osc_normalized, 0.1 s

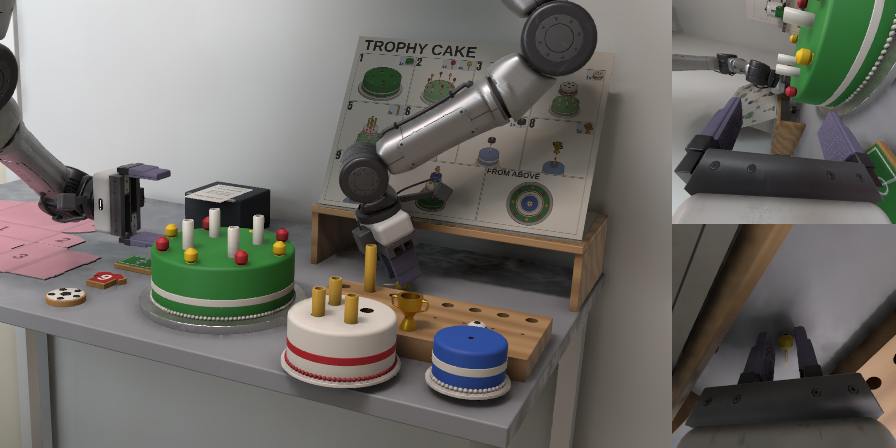R 12 -259 33, 3 -42 -91, -100 -8 0, 28. L 148 96 110, -64 -77 0, 0 0 -100, 94. Base. Camera -1219 235 465, 92 -29 -26, -29 -96 4

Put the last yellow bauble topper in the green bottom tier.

[-0.002, -0.011, -0.021, 0.000, 0.000, 0.000, 0.41, 0.000, 0.000, 0.000, 0.000, 0.000, 0.000, -1.00, 0.000, 0.000, 0.000]
